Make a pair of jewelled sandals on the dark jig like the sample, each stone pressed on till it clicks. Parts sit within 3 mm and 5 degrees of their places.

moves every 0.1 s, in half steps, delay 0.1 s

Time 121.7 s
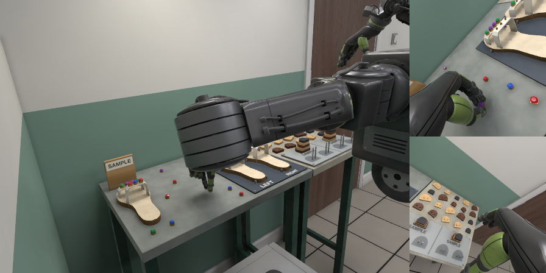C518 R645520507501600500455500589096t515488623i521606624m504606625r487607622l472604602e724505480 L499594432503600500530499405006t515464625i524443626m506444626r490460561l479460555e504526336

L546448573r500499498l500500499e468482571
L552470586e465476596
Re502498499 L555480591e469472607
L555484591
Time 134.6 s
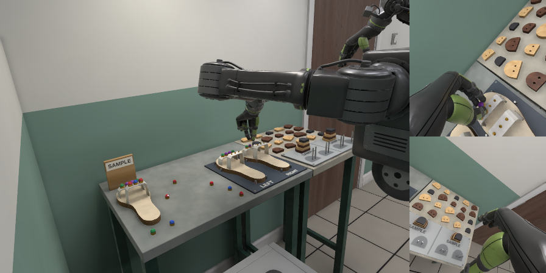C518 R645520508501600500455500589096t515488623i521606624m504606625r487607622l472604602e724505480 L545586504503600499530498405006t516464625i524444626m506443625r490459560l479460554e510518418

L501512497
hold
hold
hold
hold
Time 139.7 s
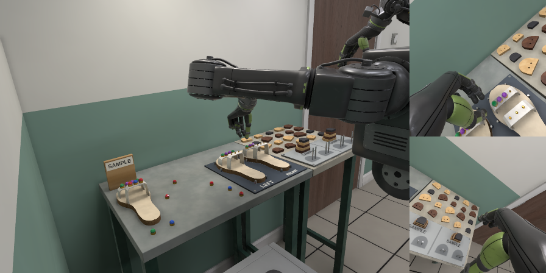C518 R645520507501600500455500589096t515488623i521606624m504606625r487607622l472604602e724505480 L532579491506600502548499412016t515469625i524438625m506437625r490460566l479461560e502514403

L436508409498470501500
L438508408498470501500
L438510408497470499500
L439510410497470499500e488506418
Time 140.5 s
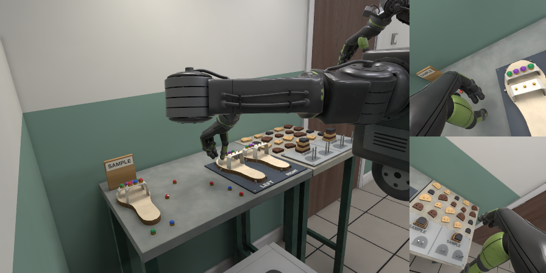C518 R645520507501600500455500589096t515488623i521606624m504606625r487607622l472604602e724505480 L504584451504600503582498443016t515469625i524438625m506437625r490460566l479461560e496520365

L439508410498470501500
L439508410498470501500
L439508410498470501500
L440508412498470501500
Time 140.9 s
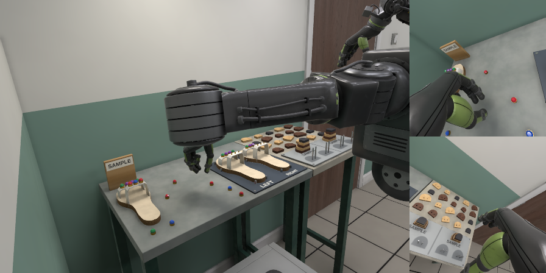C518 R645520507501600500455500589096t515488623i521606624m504606625r487607622l472604602e724505480 L490586431503600503593498464016t515469625i524438625m506437625r490460566l479461560e500523346

L439508410499470503500
L439508410499470503500
L437508411498470501500e535514443
L438508413498470501500e535516446
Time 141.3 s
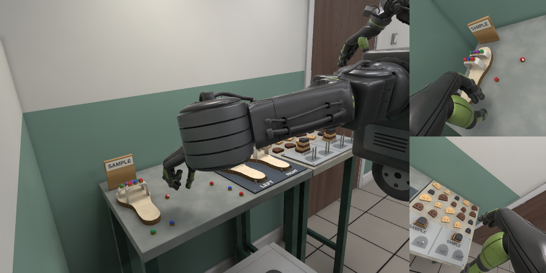C518 R645520507501600500455500589096t515488623i521606624m504606625r487607622l472604602e724505480 L476588411502600502599498486016t515469625i524438625m506437625r490460566l479461560e508526331

L441510414500470500500e534514453
L443514417498472501500e530514462
L454524434499478503500e518506479
L468536453499484503500e510500488
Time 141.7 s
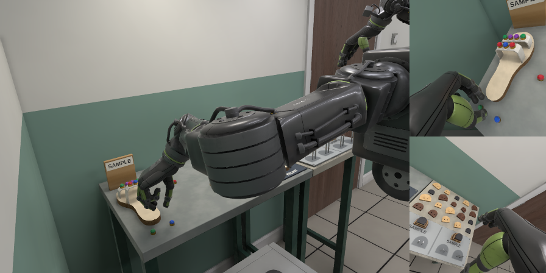C518 R645519507501600500455500589096t515488623i521606624m504606625r487607622l472604602e724505480 L464592393501600503600499506016t515469625i524438625m506437625r490460566l479461560e514529322

L485534476500492500500
L495526491
L500512500
hold
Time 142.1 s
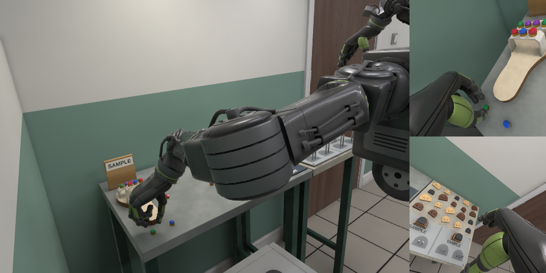C518 R645520507501600500455500589096t515488623i521606624m504606625r487607622l472604602e724505480 L462598390501600503599499510016t515469625i524438625m506437625r490460566l479461560e514528322

hold
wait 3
L502498504
hold
hold
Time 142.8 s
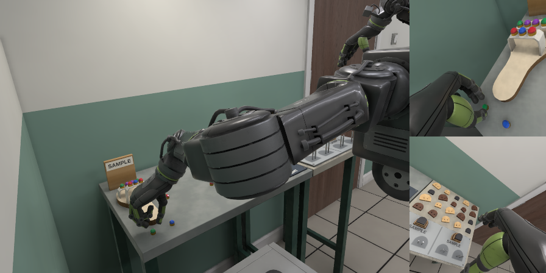C518 R645519507501600500455500589096t515488623i521606624m504606625r487607622l472604602e724505480 L462598390501600503600499510016t515469625i524438625m506437625r490460566l479461560e514528322

hold
L502502499500498500500
L501508497501498502500
L500518496
L499526494
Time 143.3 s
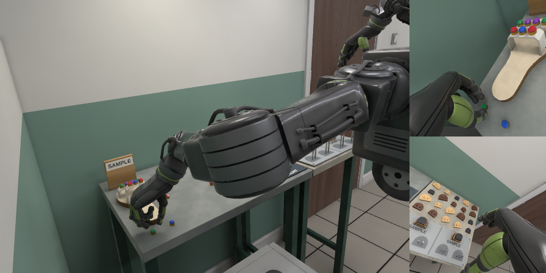C518 R645520507501600500455500589096t515488623i521606624m504606625r487607622l472604602e724505480 L462600390500600503599499511016t515469625i524438625m506437625r490460566l479461560e514528323

L501522497
L500512500t500494500i500504501m500505500
L500506500
L502502499t500494500i500505500m500505500
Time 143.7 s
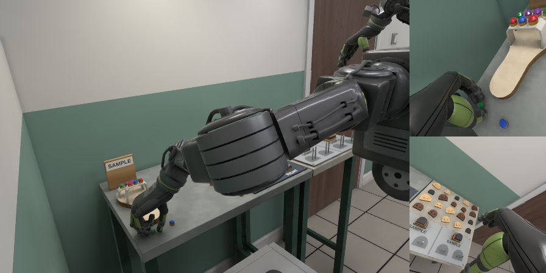C518 R645520507501600500455500589096t515488623i521606624m504606625r487607622l472604602e724505480 L461604389500600503599500511012t515467625i524439626m506439625r490460566l479461560e513528324

Lt500494500i500507500m500505500
Lt500500499i499508500m500501500
L503504501t500496498i499503499m500502499l500500499
L503504501t501493497m500502498r500500497l500500498
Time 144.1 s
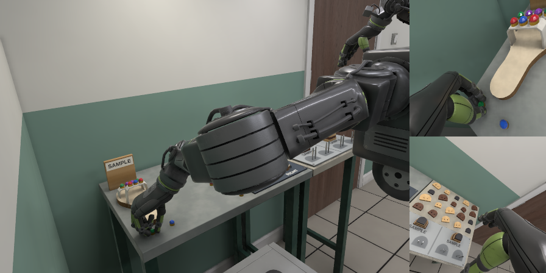C518 R645520507501600500455500589096t515488623i521606624m504606625r487607622l472604602e724505480 L461604389500600503599500511007t515465625i525444627m506442626r490460566l479461560e513528324

Ll500500497
Li499503498r500500497
L504492498r500500497l501500497
L504480500t500495499l501499498
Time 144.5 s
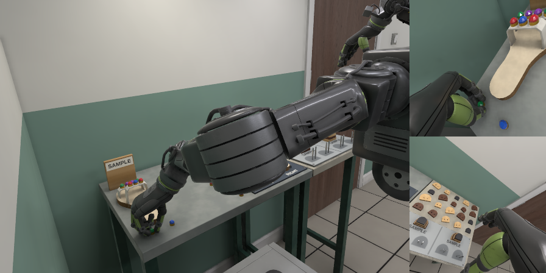C518 R645520507501600500455500589096t515488623i521606624m504606625r487607622l472604602e724505480 L462604389500600503599500511006t515463624i524442626m507442625r490460563l479461557e513528323

L507458510500502500500
L516444521500506500500r500499498l500499499
L534444543498516501500
L551454566498524501500e486500516
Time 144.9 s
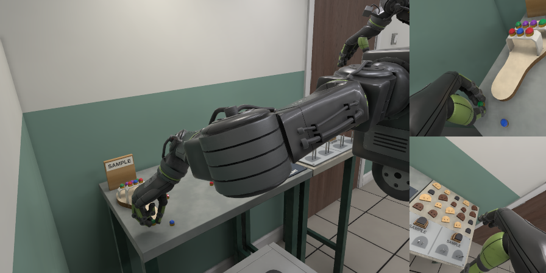C518 R645519507501600500455500589096t515488623i521606624m504606625r487607622l472604602e724505480 L464595392500600503600500507006t515463624i524443626m507442625r490459560l479460555e514528323

L560470579500528500500e477500530
L563482584500530500500e471498540
L564486586500532500500
L564486586500532500500
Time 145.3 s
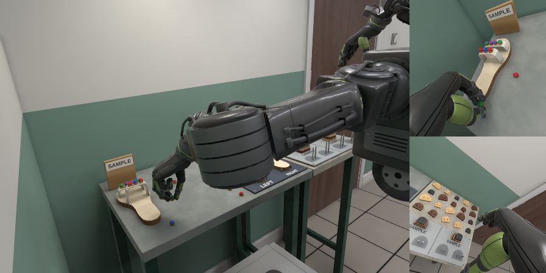C518 R645519507501600500455500589096t515488623i521606624m504606625r487607622l472604602e724505480 L477589410500600502599500485006t515463624i524443626m507442625r490459560l479460555e508527331

L563486584500532500500
L565486583500532500500
L565488583499530498500
L563488584499530498500
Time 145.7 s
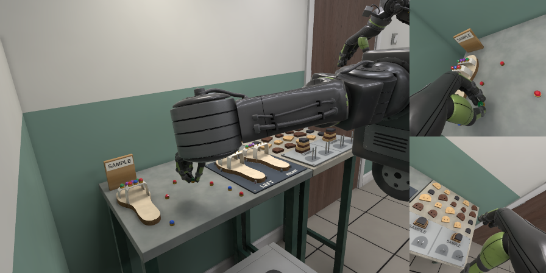C518 R645520507501600500455500589096t515488623i521606624m504606625r487607622l472604602e724505480 L491586429500600502592500462006t515463624i524443626m507442625r490459560l479460555e500523346

L564486586500532500500
L565486583500532500500e483480588
L564486582500530500500e488476588
L563484584502530499500
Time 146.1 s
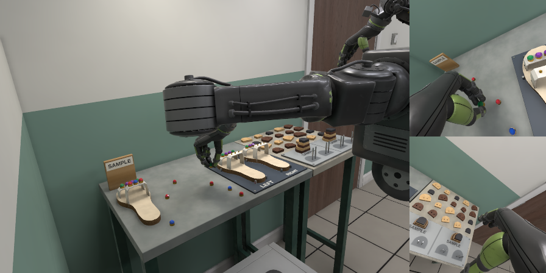C518 R645520507501600500455500589096t515488623i521606624m504606625r487607622l472604602e724505480 L505584448501600501581500441006t515463624i524443626m507442625r490459560l479460555e496519366

L563486584502532499500
L564486582500532500500
L564486582500532500500t502494498e510484587
L562486583502530499500e515484585
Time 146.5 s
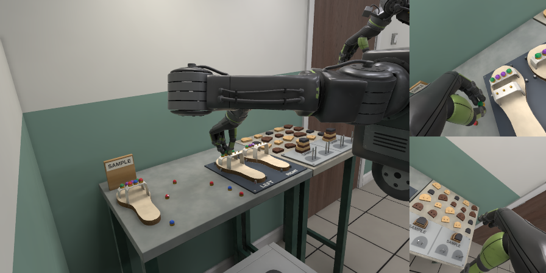C518 R645520508501600500455500589096t515488623i521606624m504606625r487607622l472604602e724505480 L519581467501600500564499423006t515463624i524443626m507442625r490459560l479460555e497516385

L562484583502530499500e521486582
L564486582500532500500t501496499i499503499e523492578
L565484583502532499500e531490581
L562488583502530499500t500496499
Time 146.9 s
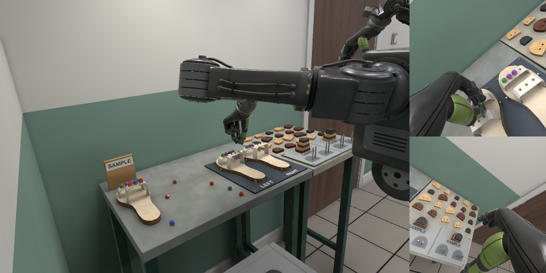C518 R645520508501600500455500589096t515488623i521606624m504606625r487607622l472604602e724505480 L533578486502600499544499410006t516463624i524442626m507442625r490459560l479460555e502513404

L558498580502530499500t500495499
L555512575502528499500
L542532553502520499500
L525546530502512499500t501494498
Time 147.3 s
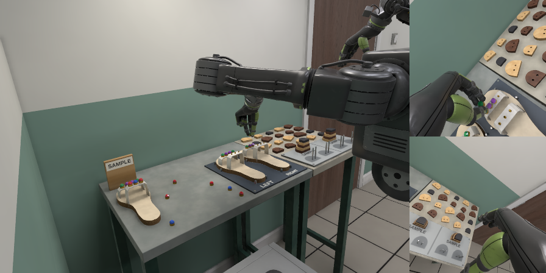C518 R645520508501600500455500589096t515488623i521606624m504606625r487607622l472604602e724505480 L546580504502600499524499403006t515463625i524442626m507442625r490459560l479460555e510516418

L508542511e509522518
L501526502502502499500e504510507
L499510498
hold
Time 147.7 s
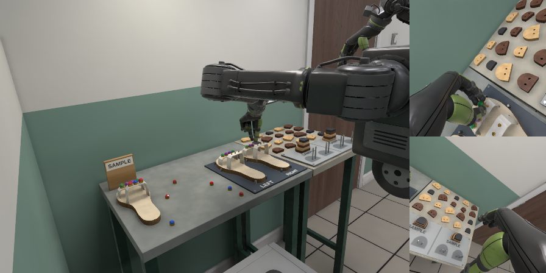C518 R645520508501600500455500589096t515488623i521606624m504606625r487607622l472604602e725504480 L548588507503600500520499402006t516463624i524442626m507442625r490459560l479460555e511519420

L498498496
hold
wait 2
L498498496
L497498495
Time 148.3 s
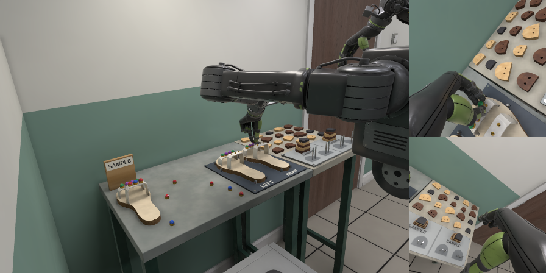C518 R645520508501600500455500589096t515488623i521606624m504606625r487607622l472604602e725504480 L548588507503600500520499402006t516463624i524442626m507442625r490459560l479460555e511519420

hold
hold
hold
L505504497
L511510499t500495499
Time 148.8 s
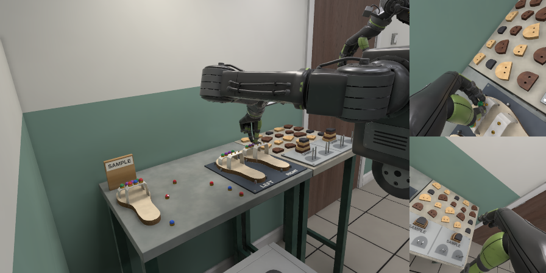C518 R645520508501600500455500589096t515488623i521606624m504606625r487607622l472604602e725504480 L548589507503600500520499402006t516463624i524442626m507442625r490459560l479460555e511519420

L508512498
L502510499500500500500
hold
hold
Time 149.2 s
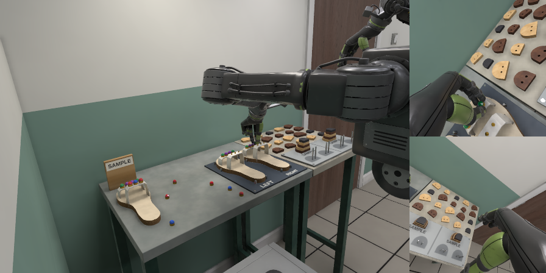C518 R645520508501600500455500589096t515488623i521606624m504606625r487607622l472604602e725504480 L549591507503600500520499402006t515463625i524442626m507442625r490459560l479460555e512521421

hold
Lt500497499i500502499m500501499
Lt500501500i500501500m500501500
L498496496t500502500i500498500m500498500
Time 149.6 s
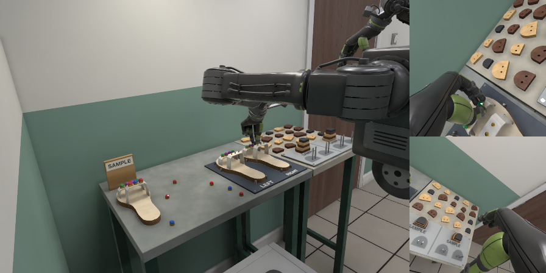C518 R645520508501600500455500589096t515488623i521606624m504606625r487607622l472604602e725504480 L549591507503600500520499402007t515464625i524442626m507442625r490459560l479460555e512521421

Lt500504500i500495500m500496500
L501492497t500504500m500495500
L499488498t500504500m500497500r500500501
L497482504501500497500t500502500m500499500r500500502l500500502
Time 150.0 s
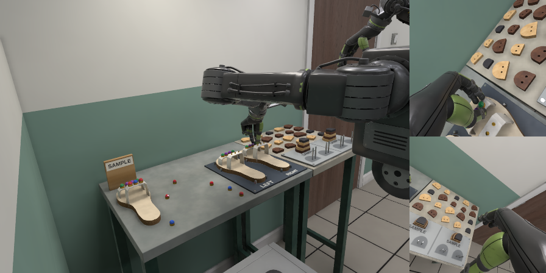C518 R645520508501600500455500589096t515488623i521606624m504606625r487607622l472604602e725504480 L549590507503600499520499402016t515468625i524438626m507437625r490459560l479460555e511520421

L496478509r500501505l500501504
L493484517503500494500
L493492522504500491500r500501503
L496500514r500500502l500500501
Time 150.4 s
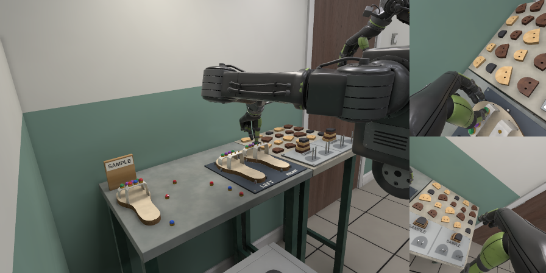C518 R645520508501600500455500589096t515488623i521606624m504606625r487607622l472604602e725504480 L548587510507600501520500402016t515469625i524437626m507437625r490460565l478461558e512520421

L497504504
L499512498l501500501
L501516497
L500520496
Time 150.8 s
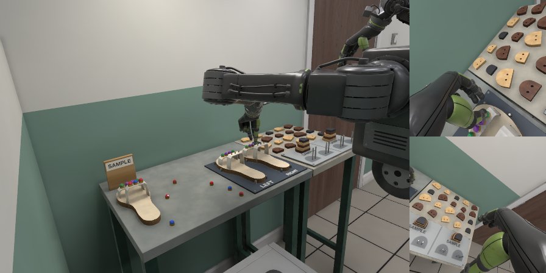C518 R645520507501600500455500589096t515488623i521606624m504606625r487607622l472604602e725504480 L548588511508600502520500402016t515469624i524437626m507437625r490460566l479461559e512521421

L500520496
L498522496
hold
hold
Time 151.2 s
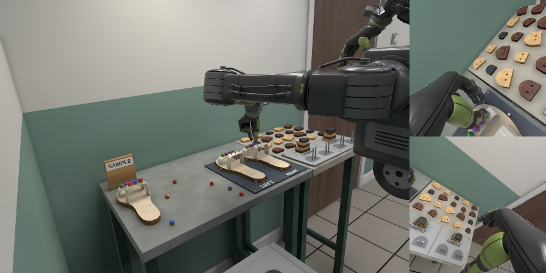C518 R646520507500600500455500589096t515488623i521606624m504606625r487607622l472604602e725504480 L548588511508600502520500402016t515469624i524437626m507437625r490460566l479461559e512522422

L498518496
Re499500498 L498500496t501500500e500492500
L498484496
L501480497
hold
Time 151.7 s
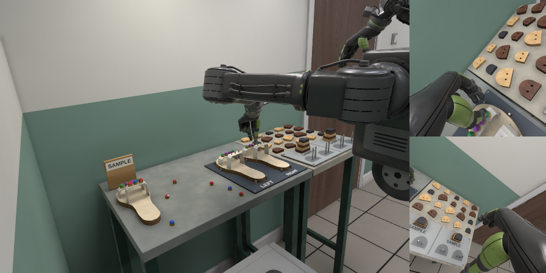C518 R645520508501600500455501589096t515488623i521606624m504606625r487607622l472604602e724504480 L548587512508600501520499402016t515468624i524437626m507437625r490460566l479461559e512519421

hold
hold
L498488496
L497474495
